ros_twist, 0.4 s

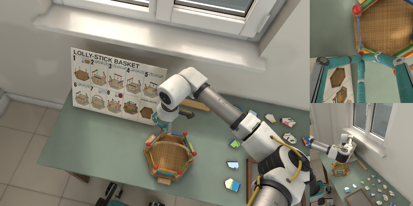R 464 -35 132, 0 0 -100, -91 42 0, 1, tips 0 -5 200, 7 4 199, -7 4 200. Base. Camera 115 -75 972, 46 12 -88, 36 -93 6

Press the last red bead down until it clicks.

twist: {linear: {x: 0.001, y: -0.001, z: -0.020}, angular: {x: 0.00, y: 0.00, z: 0.00}}
gripper: {position: 0.000}
thumb: {thumb_x: 0.000, thumb_y: 0.012, thumb_z: -0.006}
index: {index_x: -0.013, index_y: -0.008, index_z: -0.006}
middle: {middle_x: 0.015, middle_y: -0.008, middle_z: -0.006}
cmd_vel: {linear: {x: 0.000, y: 0.000}, angular: {z: 0.000}}
